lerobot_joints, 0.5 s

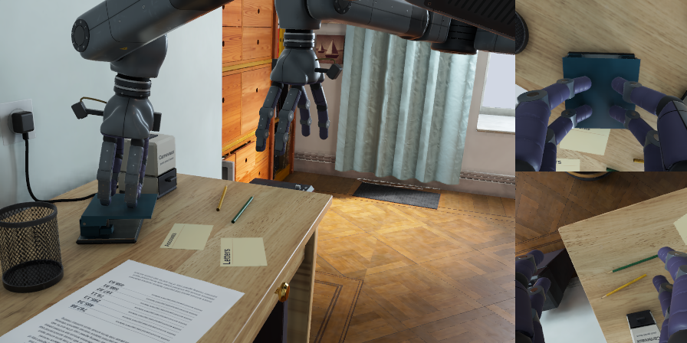R joints 92 18 -84 94 92 -96 -14, 610 74 144, 0 0 -100, 0 100 0, 151, tips 22 -87 176, 22 87 176, -22 87 176, -22 -87 176. L joints -63 146 30 57 -52 64 -44, 781 380 70, 12 10 -99, 66 -75 0, 27, tips 22 23 176, 22 -23 176, -22 -22 175, -22 22 175. Torso joints 497. Camera 123 902 363, 55 -78 -29, -82 -58 2
{"right_j1.pos": 91.7, "right_j2.pos": 17.7, "right_j3.pos": -84.2, "right_j4.pos": 93.7, "right_j5.pos": 92.0, "right_j6.pos": -96.2, "right_j7.pos": -13.7, "right_grip.pos": 100, "right_thumb_x.pos": 22.1, "right_thumb_y.pos": -87.4, "right_thumb_z.pos": 176.0, "right_index_x.pos": 22.1, "right_index_y.pos": 87.2, "right_index_z.pos": 176.1, "right_middle_x.pos": -22.1, "right_middle_y.pos": 87.2, "right_middle_z.pos": 176.1, "right_ring_x.pos": -22.1, "right_ring_y.pos": -87.2, "right_ring_z.pos": 176.1, "left_j1.pos": -63.2, "left_j2.pos": 146.0, "left_j3.pos": 30.0, "left_j4.pos": 56.8, "left_j5.pos": -51.6, "left_j6.pos": 64.0, "left_j7.pos": -43.9, "left_grip.pos": 18, "left_thumb_x.pos": 22.1, "left_thumb_y.pos": 22.8, "left_thumb_z.pos": 175.9, "left_index_x.pos": 22.1, "left_index_y.pos": -23.0, "left_index_z.pos": 175.7, "left_middle_x.pos": -22.1, "left_middle_y.pos": -22.2, "left_middle_z.pos": 174.6, "left_ring_x.pos": -22.1, "left_ring_y.pos": 21.7, "left_ring_z.pos": 174.7, "t1.pos": 497.4}

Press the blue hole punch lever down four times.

{"right_j1.pos": 91.8, "right_j2.pos": 17.6, "right_j3.pos": -84.1, "right_j4.pos": 93.5, "right_j5.pos": 92.1, "right_j6.pos": -96.4, "right_j7.pos": -13.8, "right_grip.pos": 100, "right_thumb_x.pos": 22.1, "right_thumb_y.pos": -87.4, "right_thumb_z.pos": 176.0, "right_index_x.pos": 22.1, "right_index_y.pos": 87.2, "right_index_z.pos": 176.1, "right_middle_x.pos": -22.1, "right_middle_y.pos": 87.2, "right_middle_z.pos": 176.1, "right_ring_x.pos": -22.1, "right_ring_y.pos": -87.2, "right_ring_z.pos": 176.1, "left_j1.pos": -60.6, "left_j2.pos": 145.7, "left_j3.pos": 31.2, "left_j4.pos": 56.0, "left_j5.pos": -52.6, "left_j6.pos": 67.8, "left_j7.pos": -44.3, "left_grip.pos": 18, "left_thumb_x.pos": 22.1, "left_thumb_y.pos": 23.3, "left_thumb_z.pos": 175.9, "left_index_x.pos": 22.1, "left_index_y.pos": -23.1, "left_index_z.pos": 175.7, "left_middle_x.pos": -22.1, "left_middle_y.pos": -23.5, "left_middle_z.pos": 176.5, "left_ring_x.pos": -22.1, "left_ring_y.pos": 24.7, "left_ring_z.pos": 176.9, "t1.pos": 496.2}
